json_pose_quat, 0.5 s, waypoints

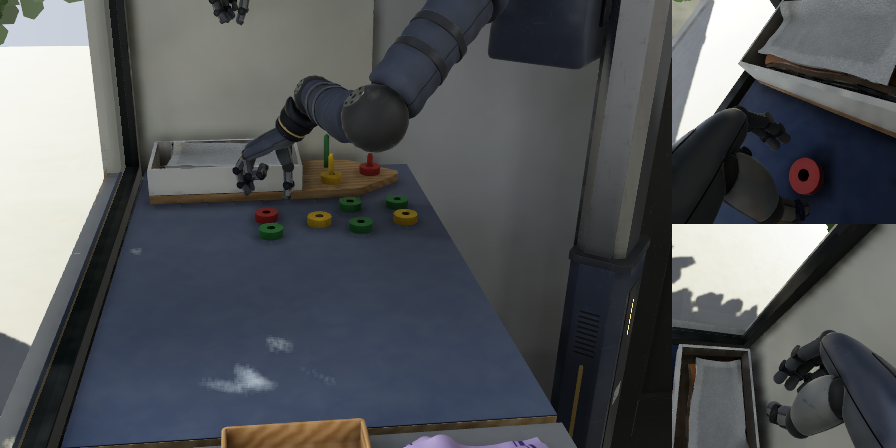R 623 195 1293, 0 0 -100, 99 13 0, 20, tips 15 29 124, 21 64 125, 4 65 125, -13 65 121, -28 66 109. L 466 296 997, 0 0 -100, -98 -21 0, 64, tips 14 -7 125, 24 -86 125, 6 -86 126, -10 -40 66, -21 -39 60. Base. Camera -416 1414 1544, 50 -77 -40, -84 -55 1
{"right": {"position": [0.623, 0.195, 1.293], "rotation": [0.002, 0.661, 0.750, 0.001], "gripper": 0.020, "thumb": [0.015, 0.029, 0.124], "index": [0.021, 0.064, 0.125], "middle": [0.004, 0.065, 0.125], "ring": [-0.013, 0.065, 0.121], "little": [-0.028, 0.066, 0.109]}, "left": {"position": [0.466, 0.296, 0.997], "rotation": [0.001, -0.779, 0.627, 0.002], "gripper": 0.064, "thumb": [0.014, -0.007, 0.125], "index": [0.024, -0.086, 0.125], "middle": [0.006, -0.086, 0.126], "ring": [-0.010, -0.040, 0.066], "little": [-0.021, -0.039, 0.060]}, "base": [0.000, 0.000, 0.000]}

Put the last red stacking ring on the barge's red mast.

{"right": {"little": [-0.027, 0.066, 0.109]}, "left": {"position": [0.467, 0.299, 0.951], "rotation": [0.002, -0.779, 0.627, 0.002], "ring": [-0.010, -0.040, 0.065]}}
